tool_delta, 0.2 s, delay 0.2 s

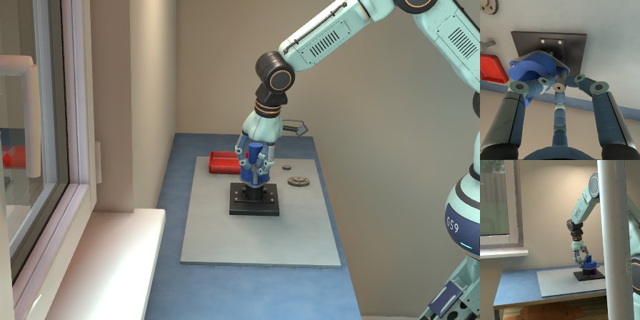R 56 657 1788, -13 97 22, -50 13 -86, 19, tips 0 -18 147, 16 10 147, -15 8 147. Base. Camera 781, 1 34 94, 100 -3 0

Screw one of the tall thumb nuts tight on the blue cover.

R500501500508505535482t500509496i490492494m511494494 B500500500
